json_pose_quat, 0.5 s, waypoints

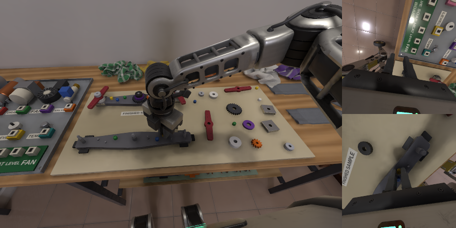R 357 -29 890, 0 0 -100, -74 -67 0, 12. L 301 430 1014, 0 0 -100, 100 -10 0, 24. Base. Head -10 49. Camera 117 -13 1268, 64 -11 -76, -17 -99 0
{"right": {"position": [0.357, -0.029, 0.890], "rotation": [0.001, -0.913, 0.408, -0.002], "gripper": 0.012}, "left": {"position": [0.301, 0.430, 1.014], "rotation": [0.000, -0.741, -0.671, 0.001], "gripper": 0.024}, "base": [0.000, 0.000, 0.000], "head": [-0.169, 0.862]}

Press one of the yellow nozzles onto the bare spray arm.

{"right": {"position": [0.357, -0.030, 0.889], "rotation": [-0.001, -0.921, 0.391, 0.001], "gripper": 0.027}, "left": {"position": [0.300, 0.429, 1.014]}, "head": [-0.168, 0.862]}
